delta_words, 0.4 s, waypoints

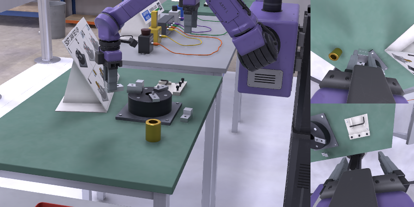R 143 446 1990, 0 100 0, 27 0 96, 94. L -142 551 1589, -1 100 0, -42 0 91, 28. Base. Camera 708, 0 36 93, 100 -1 0

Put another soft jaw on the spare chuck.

R right 0 tipaway 0 L right 103 up 19 away 124 ccw 13 close 28 B500500500
